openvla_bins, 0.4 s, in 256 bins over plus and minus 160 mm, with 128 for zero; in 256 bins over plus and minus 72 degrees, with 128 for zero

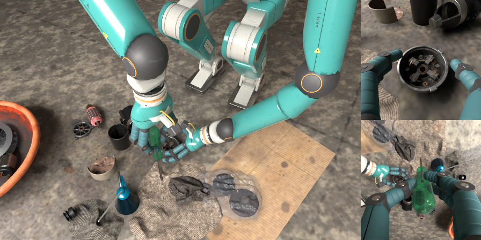R -53 48 618, 1 63 78, -75 52 -41, 13, tips 0 -15 145, 12 12 145, -12 18 146. L -43 89 969, -82 25 52, 21 -70 68, 85, tips 0 57 145, 12 -37 148, -12 -55 147. Camera 846, -4 -63 -78

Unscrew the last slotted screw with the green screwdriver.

128 128 128 128 128 128 0 128 128 128 128 128 128 128 128 128 128 128 128 128 128 128 150 128 128 128 128 144 127 128 128 128
